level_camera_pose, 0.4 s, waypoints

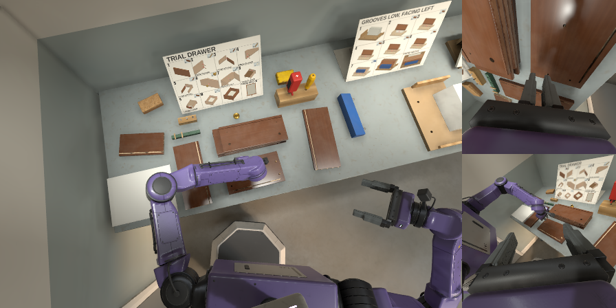R 382 775 57, -85 39 35, 45 20 87, 94. L 3 1104 211, -35 92 19, 14 25 -96, 16. Base. Camera 2008, -1 97 24, 100 1 0
R596694264415539535545520587094 L501776303465592519514525404016 B500500500

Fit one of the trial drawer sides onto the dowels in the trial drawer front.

R595694264 L478776303460591501582537457016 B500500501
